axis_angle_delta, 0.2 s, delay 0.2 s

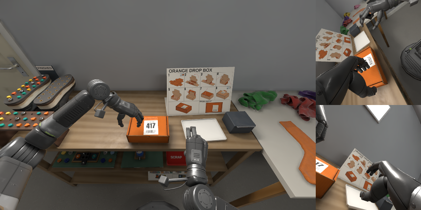R 368 -132 942, 78 -13 -61, 61 -9 79, 60, tips 15 10 124, 23 85 125, 7 84 125, -10 40 66, -21 39 59. L 448 135 936, -3 10 -99, -13 99 10, 61, tips 15 -9 124, 21 -85 125, 4 -85 125, -12 -84 122, -27 -87 109. Base. Head 0 42. Camera 88 1 1408, 73 0 -69, 0 -100 0

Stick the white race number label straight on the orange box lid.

right position: 0.0 0.0 0.0; rotation: -0.67 -0.48 -0.57 0.1; gripper: 5.9; thumb: 0.0 0.0 0.0; index: 0.0 0.0 0.0; middle: 0.0 0.0 0.0; little: 0.0 0.0 -0.1
left position: -0.7 8.3 2.1; rotation: -0.43 -0.15 0.89 9.2; gripper: 6.1; thumb: 0.0 0.0 0.0; index: 0.0 0.0 0.0; middle: 0.0 0.0 0.0; ring: 0.0 0.0 0.0
base: 0.0 0.0 0.0
